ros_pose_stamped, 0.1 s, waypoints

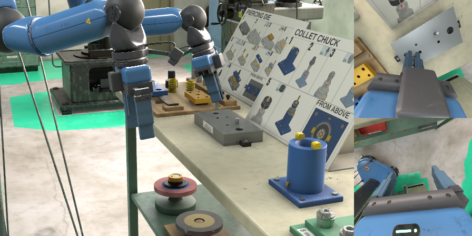R 574 -283 139, 13 -1 -99, 64 -76 9, 94. L 559 230 73, 32 2 -95, 4 -100 -1, 8. Base. Camera 1061 -1270 489, -37 88 -29, 92 38 0
right_pose: {position: {x: 0.5741, y: -0.2834, z: 0.1393}, orientation: {x: 0.937, y: 0.344, z: 0.058, w: 0.026}}
right_gripper: {position: 0.0940}
left_pose: {position: {x: 0.5593, y: 0.2295, z: 0.0726}, orientation: {x: -0.987, y: -0.019, z: -0.162, w: 0.006}}
left_gripper: {position: 0.0084}
base: {forward: 0.0000, left: 0.0000, turn_left: 0.000}

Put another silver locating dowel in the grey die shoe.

right_pose: {position: {x: 0.5740, y: -0.2835, z: 0.1391}, orientation: {x: 0.937, y: 0.344, z: 0.058, w: 0.026}}
left_pose: {position: {x: 0.5653, y: 0.2184, z: 0.0704}, orientation: {x: -0.987, y: -0.007, z: -0.162, w: -0.001}}
left_gripper: {position: 0.0000}
base: {forward: 0.0002, left: -0.0004, turn_left: 0.000}
